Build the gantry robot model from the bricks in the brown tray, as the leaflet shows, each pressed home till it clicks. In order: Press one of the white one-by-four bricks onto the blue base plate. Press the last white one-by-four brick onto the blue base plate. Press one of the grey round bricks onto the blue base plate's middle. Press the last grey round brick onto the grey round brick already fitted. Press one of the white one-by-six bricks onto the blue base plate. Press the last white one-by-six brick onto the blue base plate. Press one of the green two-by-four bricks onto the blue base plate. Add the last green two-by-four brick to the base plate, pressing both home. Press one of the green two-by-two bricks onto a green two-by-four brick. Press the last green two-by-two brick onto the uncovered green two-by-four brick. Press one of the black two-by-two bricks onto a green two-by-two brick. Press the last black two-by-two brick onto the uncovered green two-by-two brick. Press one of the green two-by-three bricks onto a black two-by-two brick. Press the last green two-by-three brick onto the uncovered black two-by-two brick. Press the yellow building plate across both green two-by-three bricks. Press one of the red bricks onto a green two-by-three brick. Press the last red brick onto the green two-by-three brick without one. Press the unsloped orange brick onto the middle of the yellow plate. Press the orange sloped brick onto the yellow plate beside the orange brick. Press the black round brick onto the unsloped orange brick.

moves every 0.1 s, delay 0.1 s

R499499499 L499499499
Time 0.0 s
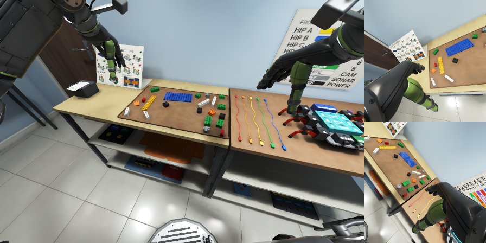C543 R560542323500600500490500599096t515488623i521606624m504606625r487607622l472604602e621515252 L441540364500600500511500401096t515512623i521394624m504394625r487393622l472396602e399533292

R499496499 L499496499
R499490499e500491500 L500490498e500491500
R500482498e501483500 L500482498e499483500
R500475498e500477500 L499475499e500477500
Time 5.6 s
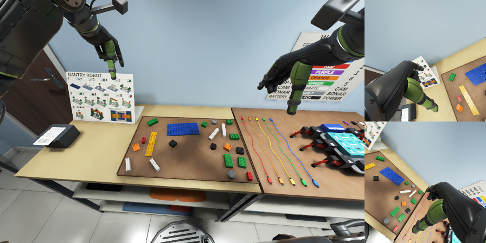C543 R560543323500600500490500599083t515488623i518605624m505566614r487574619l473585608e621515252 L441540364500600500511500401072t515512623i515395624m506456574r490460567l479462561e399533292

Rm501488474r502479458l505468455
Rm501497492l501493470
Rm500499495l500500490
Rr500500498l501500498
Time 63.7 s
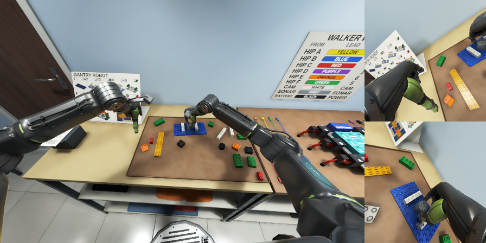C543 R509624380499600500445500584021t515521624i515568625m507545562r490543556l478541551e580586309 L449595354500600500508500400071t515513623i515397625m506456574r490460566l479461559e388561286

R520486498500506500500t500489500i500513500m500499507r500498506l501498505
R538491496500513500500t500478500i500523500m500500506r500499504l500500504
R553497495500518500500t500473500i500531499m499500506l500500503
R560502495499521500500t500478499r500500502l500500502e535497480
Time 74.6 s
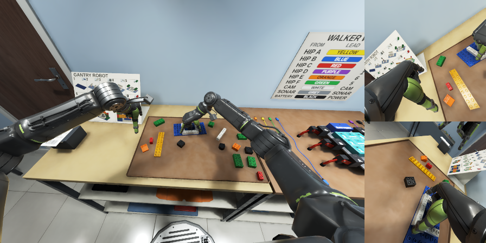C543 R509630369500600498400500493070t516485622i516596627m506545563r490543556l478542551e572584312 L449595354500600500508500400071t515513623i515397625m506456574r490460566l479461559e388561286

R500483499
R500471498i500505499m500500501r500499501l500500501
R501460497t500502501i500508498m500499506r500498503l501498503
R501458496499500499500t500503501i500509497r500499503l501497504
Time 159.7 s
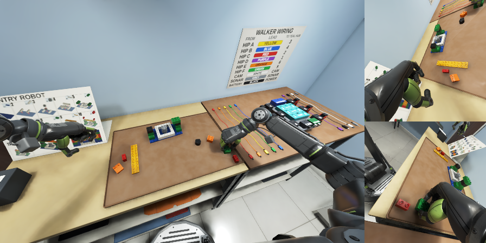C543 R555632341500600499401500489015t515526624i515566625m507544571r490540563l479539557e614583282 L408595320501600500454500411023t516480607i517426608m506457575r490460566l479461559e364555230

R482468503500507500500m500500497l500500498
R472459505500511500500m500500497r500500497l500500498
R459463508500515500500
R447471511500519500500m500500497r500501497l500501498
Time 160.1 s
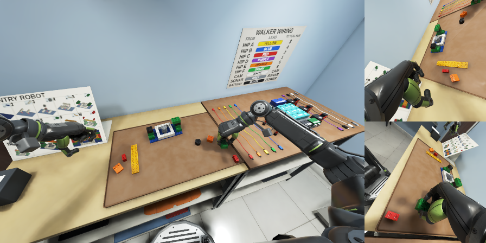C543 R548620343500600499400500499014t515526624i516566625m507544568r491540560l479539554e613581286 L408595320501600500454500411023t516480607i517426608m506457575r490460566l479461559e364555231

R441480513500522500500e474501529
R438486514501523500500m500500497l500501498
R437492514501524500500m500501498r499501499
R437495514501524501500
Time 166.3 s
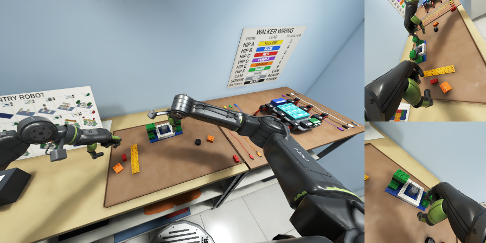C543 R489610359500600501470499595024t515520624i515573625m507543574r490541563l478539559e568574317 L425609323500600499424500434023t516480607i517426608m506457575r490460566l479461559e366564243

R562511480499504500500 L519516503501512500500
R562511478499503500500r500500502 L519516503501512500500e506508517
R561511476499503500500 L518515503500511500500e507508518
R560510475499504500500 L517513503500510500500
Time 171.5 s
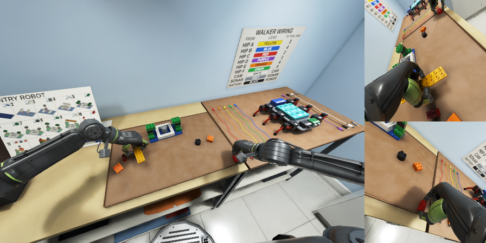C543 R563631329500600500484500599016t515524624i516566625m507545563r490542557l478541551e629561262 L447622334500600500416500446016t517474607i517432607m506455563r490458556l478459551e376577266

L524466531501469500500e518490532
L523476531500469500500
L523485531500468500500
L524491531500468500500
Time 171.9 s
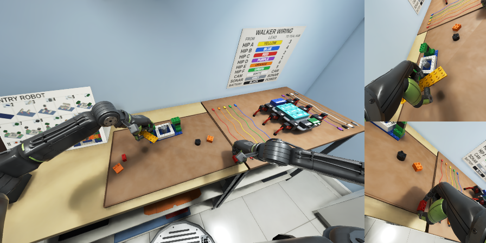C543 R563631329500600500484500599017t515524624i516565625m507545563r490542556l478542551e628561262 L457609348500600500449500414016t518474607i517432607m506455563r490457556l478458551e384573279

L523496531500468500500
L523499530501468500500
L523501530501469500500
L522502529500469500500
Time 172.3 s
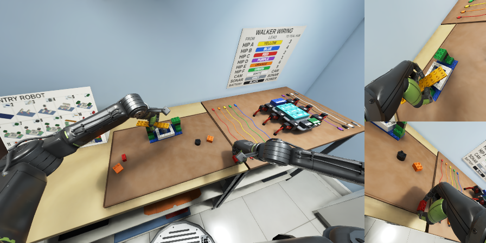C543 R563631329500600500484500599017t515524624i516565625m507545563r490542556l478542551e628561262 L467608361501600500493500400016t518474607i517432607m506455563r490457556l478458551e400574293

L519503525500473500500e546496523
L516504521500478500500e540496517
L510507514500484500500e530499511
L505509508501490501500
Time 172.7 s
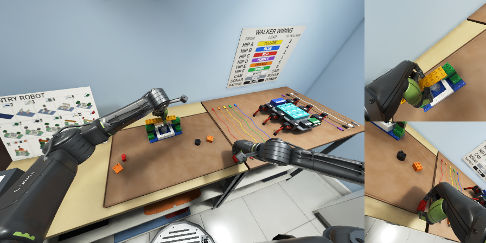C543 R563631329500600500484500599017t516524624i516565625m507545563r490542556l478542551e628561262 L476609372501600499530499405016t518474607i517432607m506455563r490457556l478458551e418573303

L501506504501495501500
L500502501
hold
hold
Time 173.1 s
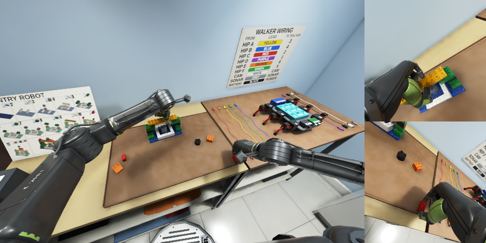C543 R563631329500600500484500599017t515523624i516565625m507545563r490542556l478542551e628561262 L477611374500600500536500407016t518474607i517432607m506455563r490457556l478458551e424573304

L499501499501501498500
L498503499501502497500
L498504499501502496500
L498504499501502497500
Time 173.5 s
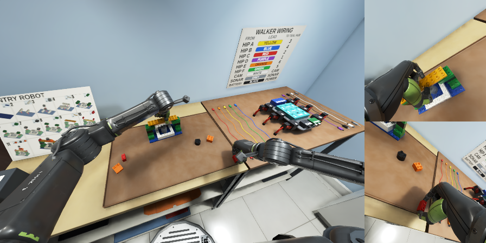C543 R563631329500600500484500599017t515524624i516565625m507545563r490542556l478542551e628561262 L476612374503600501535500406016t518474607i517432607m506455563r490457556l478458551e422574304

L498503499
L499502499500501499500
L500502499
hold
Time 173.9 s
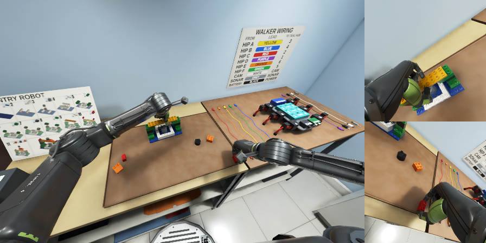C543 R563631329500600500484500599017t515524624i516565625m507545563r490542556l478542551e628561262 L476614374506600501533499406016t518474607i517432607m506455563r490457556l478458551e421576303

L499501499
L499501500
L499502500
L499502499
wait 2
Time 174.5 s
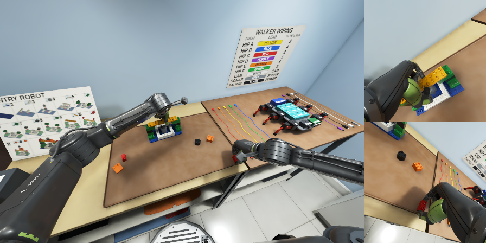C543 R563631329500600500484500599016t515524624i516565625m507545563r490542556l478542551e628561262 L476614374506600501533499406016t518475607i517432607m506455563r490457556l478458551e421576303

hold
L499500499
L499498499
hold
L499499499
L499500499
L499501499
L499501499
L499502500
L499502499
Lt499492497
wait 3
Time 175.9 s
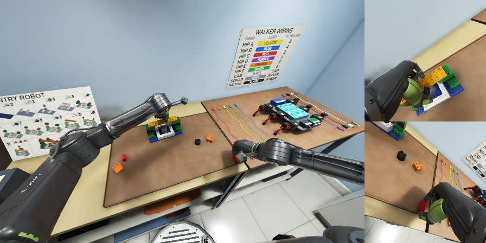C543 R563631329500600500484500599016t515524624i516565625m507545563r490542556l478542551e628561262 L476614374506600501533499406016t517475607i517432607m506455563r490457556l478458551e421576303

Lt500493499i501506500
Lt501499507i499498510m500501502r500500501
Rt503516496 Lt499513516i497481518m500501505r500502502l500500501
Lt498529516i497469514m500500507r500501503
Lt497534509i500471506m500499507r500501505l501503505
Lt499525501m500500506r500501504l501502505
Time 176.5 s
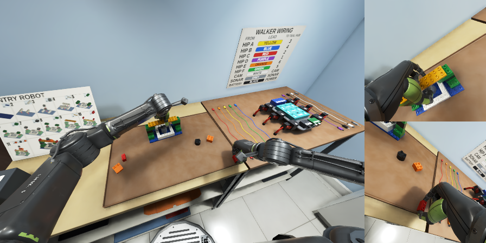C543 R563631329500600500484500599017t515524624i516565625m507545563r490542556l478542551e628561262 L476615374506600501533499406038t517487622i514413625m506456567r490458558l478458551e421576302

Li501493499m500501505r500503505
Lt500504499i500496499r500502504l500500502
Ll500500502
hold
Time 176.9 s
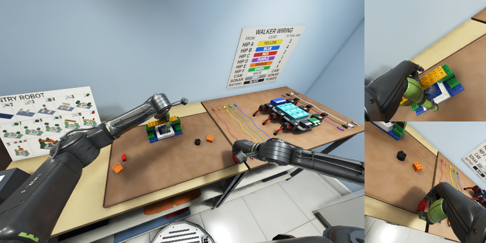C543 R563631329500600500484500599016t516524624i516565625m507545563r490542556l478542551e628561262 L476615374506600501533499406071t516512623i515396624m506456574r490461564l479461556e421576302

Lr500499501l500500502
L499496499r500499501
L499488499r500499501
L499480499500503500500l501500501
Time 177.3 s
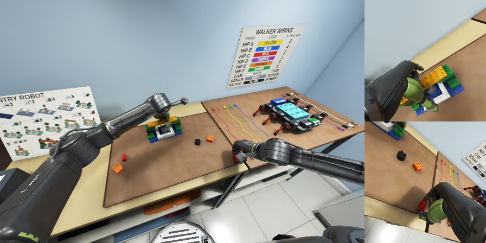C543 R563631329500600500484500599016t516524624i516565625m507545563r490542556l478542551e628561262 L476614374506600501533499406072t515512623i515394624m506456575r490460566l478461559e421576302

L499479499501513500500
L497482499501522501500t500491502i500510502
L496486499501527501500t500489502e480491495
L497489499501530501500t500494501i500507501
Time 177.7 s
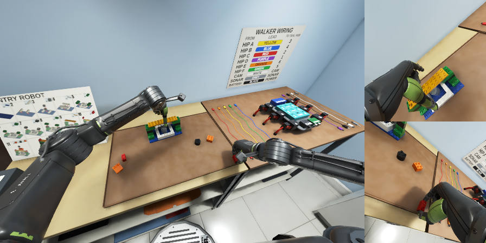C543 R563631329500600500484500599016t516524624i516565625m507545563r490542556l478542551e628561262 L476606374505600501511500401064t515508624i515400625m506456575r490460566l479461560e417573302

L497492498501531501500t500498501i500508501m500500499r500500499l500500499
L497493498501531501500t499500500i499500500r500501500l500501500
L497496498500530501500t500495501i500504501r500500499l500500499
L497498499500530500500t500489501i500508501m500500497r500500497l500500498
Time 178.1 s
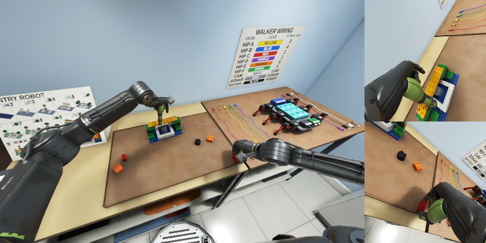C543 R563631329500600500484500599016t516524624i516565625m507545563r490542556l478542551e628561262 L475603373503600501466501406057t515503625i515406626m506456574r490460566l479461559e410571300

L497501499500531500500t501487501i501514501l501500497
L496503498501531501500m500500497r500500497l501500497
L497504498501531501500t500509499i500492499m500500503r500500503l500500502
L497504498500529501500t499511498i499486498r500500502l500500502
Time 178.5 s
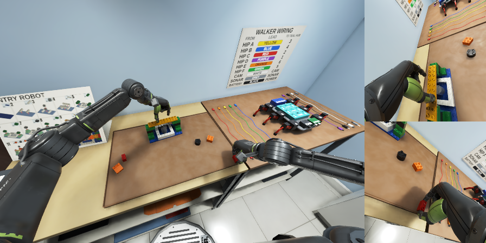C543 R563631329500600500484500599016t516524624i516565625m507545563r490542556l478542551e628561262 L474604373502600500428501431038t516490626i516419627m506456571r490460562l479461556e409571299

L498504499500525501500m500500503r500500502
L498503499500520500500r500500501l500500501
L498503498500514500500i500499500
L498502498501508500500l500500501
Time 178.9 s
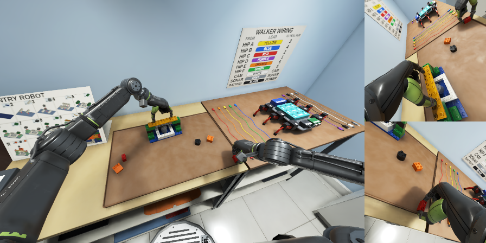C543 R563631329500600500484500599016t516524624i516565625m507545563r490542556l478542551e628561262 L473606373501600499409501459056t515501625i515405625m506456574r490460565l479461559e413571301

L499501499
hold
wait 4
L498499499
hold
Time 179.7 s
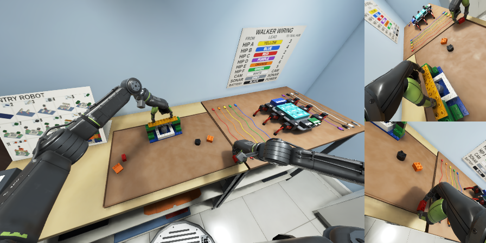C543 R563631329500600500484500599016t516524624i516565625m507545563r490542556l478542551e628561262 L473607373501600500407501463056t515501624i515405625m506456574r490460566l479461559e414572301

hold
hold
L500502499500500501500
L500504499
L500505498
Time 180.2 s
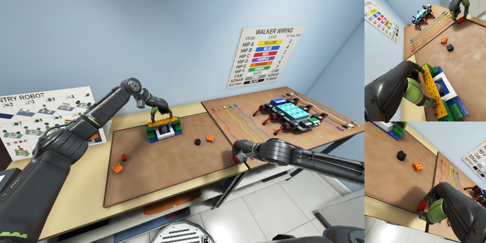C543 R563631329500600500484500599016t516524624i516565625m507545563r490542556l478542551e628561262 L473607373501600500407501463056t515501624i515405625m506456574r490460566l479461559e414572301

L499507498
L498510499
L498514499t502499500
L498516499i501499500
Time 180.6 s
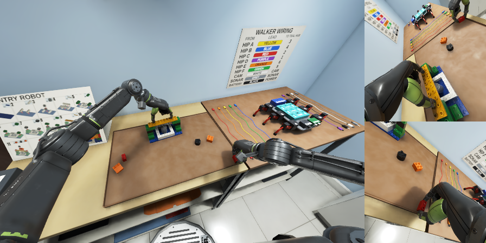C542 R563631329500600500484500599016t516524624i516565625m507545563r490542556l478542551e628561262 L473608373500600501407501463057t513502624i514405625m506456574r490460566l479461559e414572302

L498519498i502499500
L497522498498501501500t503497501i502498500
R499500501 L497523499t504497501
Lt503496501
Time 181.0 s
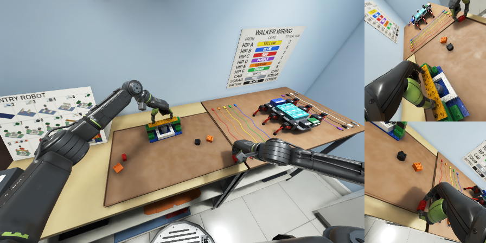C542 R563631330500600501483499599016t516525624i515566625m507545563r490542556l478542551e628562263 L474609374501600502407501463058t514504624i514406625m506456574r490460566l479461559e415573302

L497521499t504496501
L497513499t504495501i503497500e499501499
L497505499
L498500499i503497500
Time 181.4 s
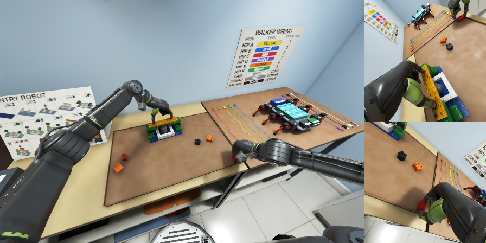C542 R563631329500600501483499599016t517525624i515566625m507545563r490542556l478542551e628562263 L473609374500600502407501464057t514503624i514405625m506456574r490460566l479461559e415572303

L499495498
L500494498i501499500
Rt500516496 Lt499500500i499500500
L499498499t498502500i498502500
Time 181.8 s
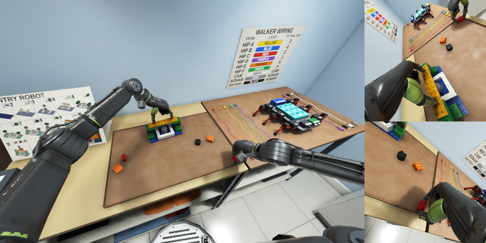C543 R563631329500600500484500599016t517524624i515566625m507545563r490542556l478542551e628561262 L473607373500600500407500464055t518499625i517403625m506456574r490460566l479461559e415571302

hold
hold
Lt499501500
R499496501t500522494i502483495 L497496497500497500500t499489500i500512500
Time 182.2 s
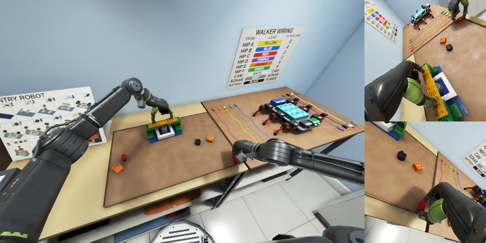C543 R563631329499600500484500599016t517524624i515566625m507545563r490542556l478542551e628561262 L473607373500600500407500464056t516501625i515404625m506456574r490460566l479461559e415571302

R497489502t501524493i503481494 L493491494500493500500t499489500
R486483509501499500500 L486490488500487500500t500490500i500511500
R472483519500497500500i504479493 L479492480500479500500t500491500i500510500
R460483529500497500500i503479493 L473496474500473499500t500491500i500505500
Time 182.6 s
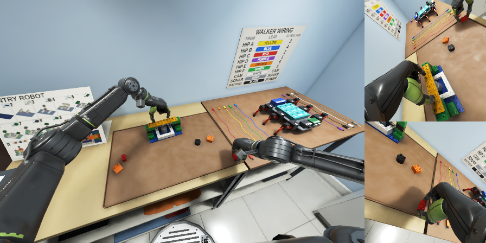C543 R561627330499600500483500599015t516526624i516566625m507545563r490542556l478542551e627562263 L470605370499600500411499454040t515491625i515416625m506456574r490460566l479461559e409571299

R454483533500497499500e473522552 L471498471501470499500i500505500
R452482535500496499500 L470499470500469499500t500499500i500503500
R452482536500496500500 L471498470500468499500i500501500
R452483536500496500500 L471499470499468500500t500495499i500507499m500500499r500500499l500500499
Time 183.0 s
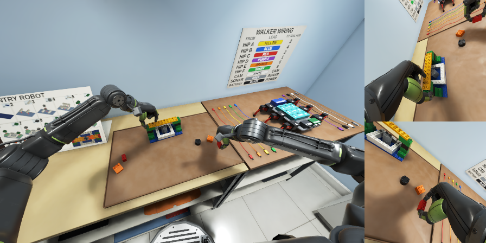C543 R543621344500600500478500598015t516526624i516566625m507545563r490542556l478542551e617571284 L459604359500600500438500421028t515483625i515423626m506456574r490460566l479461559e392572287

R452483535501497500500 L471500470499468500500t500499500i500501500m501500500r499500500l501500500
R452483535501497500500 L471503470499468500500t500499500m500500501e481497478
R451483536501496500500 L471505470500468500500t500501500m500500501r500500501l500500501
R452483536501496500500 L471511470500468500500
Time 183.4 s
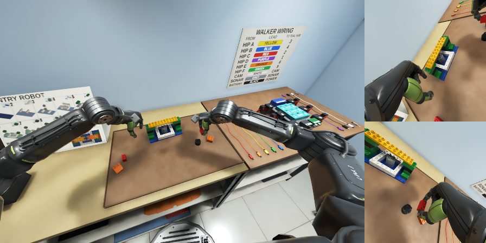C543 R522614360500600499473501596015t516526624i516566625m507545563r490542556l478542551e598574303 L446604346501600500481500402026t515482625i515426625m507457574r490460566l479461559e381572275

R453484535501497500500e450489528 L470518470499468500500
R457485532501497501500 L473525473499471500500
R463487528 L478532478499476500500
R475494520501499501500 L485532484499483501500
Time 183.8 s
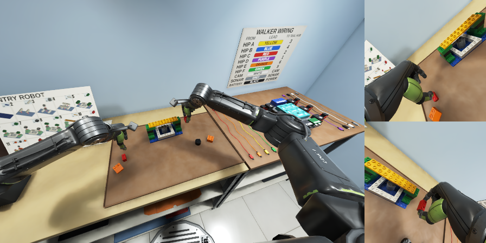C543 R502607375500600499468501595015t516526624i516566625m507545563r490542556l478542551e577570316 L434612334501600501527501404026t515482624i515425625m506457575r490460566l478461560e377574266

R488503510501499500500 L491525489499489501500
R498507504 L497513494499494500500
R501504500 L500505497
hold
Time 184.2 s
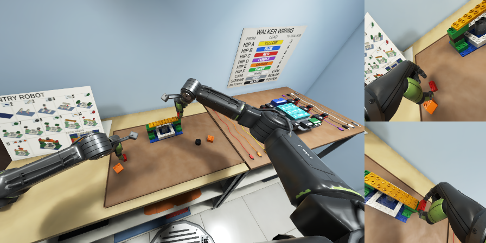C543 R495608381500600499466501594015t516526624i516566625m507545563r490542556l478542551e568569318 L429622329501600500544499410026t515482624i515425625m506457575r490460566l478461560e376578263

L501499499500500501500
hold
hold
hold
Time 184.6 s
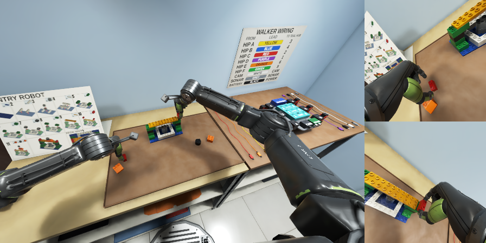C543 R494608381500600499467500594015t516526624i516566625m507545563r490542556l478542551e568570318 L429623329500600500545500411026t515482624i515425625m506457575r490460566l478461560e376579263

hold
R502499499 L503498499
hold
hold
hold
